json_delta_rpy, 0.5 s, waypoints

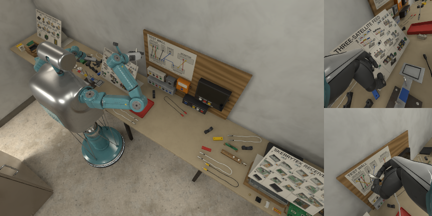R 438 -305 588, 73 48 -49, 52 -85 -7, 1, tips 19 35 106, 20 55 108, 6 46 62. L 406 208 178, -14 -22 -96, -85 53 0, 10, tips 17 -29 107, 18 -65 107, 6 -43 74. Base. Camera -268 -975 1418, 45 30 -84, 56 -83 1

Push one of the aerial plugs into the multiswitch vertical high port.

{"right": {"position": {"x": 0.1, "y": -1.7, "z": -0.4}, "rotation": {"roll": 0.1, "pitch": 0.0, "yaw": 0.0}, "grip": 0.00, "thumb": {"thumb_x": 1.2, "thumb_y": 8.1, "thumb_z": -3.4}, "index": {"index_x": 0.8, "index_y": -8.0, "index_z": -5.1}, "middle": {"middle_x": 0.0, "middle_y": 0.0, "middle_z": 0.1}}, "left": {"position": {"x": 0.1, "y": -1.1, "z": 0.2}, "rotation": {"roll": 0.1, "pitch": 0.0, "yaw": 0.0}, "thumb": {"thumb_x": -0.2, "thumb_y": 0.9, "thumb_z": -0.2}, "index": {"index_x": 0.0, "index_y": -0.2, "index_z": 0.1}, "middle": {"middle_x": 0.0, "middle_y": 0.1, "middle_z": 0.0}}, "base": {"forward": 0.0, "left": 3.7, "turn_left": 0.0}}
